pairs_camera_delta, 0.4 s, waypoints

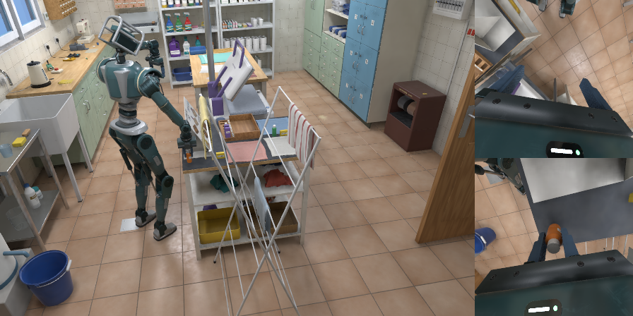R -299 -19 2084, 2 78 62, 99 -12 12, 29. L -576 -610 2464, 4 85 52, -78 -30 55, 110. Base. Camera 1134, -4 -85 -52

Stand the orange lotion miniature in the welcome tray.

R: position x=+36 y=-35 z=-20 rotation rx=+0.4 ry=-0.2 rz=+0.3 grip=-2 | L: position x=+0 y=+0 z=+0 | base forward=+0 left=+0 turn_left=+0.0
